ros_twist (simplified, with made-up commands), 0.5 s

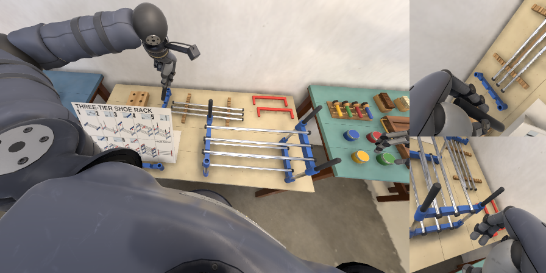R 471 -400 342, 0 0 -100, 42 91 0, 36, tips 15 21 124, 24 72 126, 6 72 125, -10 40 66, -21 40 60. L 425 330 360, -30 18 -94, -94 -22 26, 8, tips 15 -33 124, 24 -55 125, 6 -57 125, -10 -43 56, -22 -42 51. Base. Head 25 63. Camera 107 27 750, 41 19 -89, 42 -91 0

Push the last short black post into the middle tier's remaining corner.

right_twist: {linear: {x: 0.000, y: 0.000, z: 0.000}, angular: {x: 0.00, y: 0.00, z: 0.00}}
right_gripper: {position: 0.036}
right_thumb: {thumb_x: 0.000, thumb_y: 0.000, thumb_z: 0.000}
right_index: {index_x: 0.000, index_y: 0.000, index_z: 0.000}
right_middle: {middle_x: 0.000, middle_y: 0.000, middle_z: 0.000}
right_ring: {ring_x: 0.000, ring_y: 0.000, ring_z: 0.000}
right_little: {little_x: 0.000, little_y: 0.000, little_z: 0.000}
left_twist: {linear: {x: -0.068, y: -0.101, z: -0.002}, angular: {x: -0.17, y: 0.42, z: -0.96}}
left_gripper: {position: 0.000}
left_thumb: {thumb_x: 0.000, thumb_y: 0.000, thumb_z: 0.000}
left_index: {index_x: 0.000, index_y: 0.000, index_z: 0.000}
left_middle: {middle_x: 0.000, middle_y: 0.000, middle_z: 0.000}
left_ring: {ring_x: 0.000, ring_y: 0.000, ring_z: 0.000}
left_little: {little_x: 0.000, little_y: 0.000, little_z: 0.000}
cmd_vel: {linear: {x: 0.000, y: 0.000}, angular: {z: 0.000}}
head: {pan: 0.00, tilt: 0.00}
